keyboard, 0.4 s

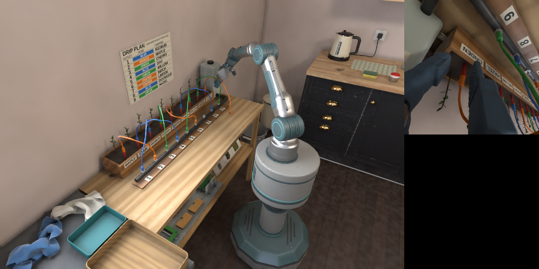R 94 841 1707, -47 88 -4, -2 -5 -100, 36. Base. Camera 1001, -1 60 80, 100 1 0

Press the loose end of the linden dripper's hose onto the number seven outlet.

> d73 f36 s21 j1
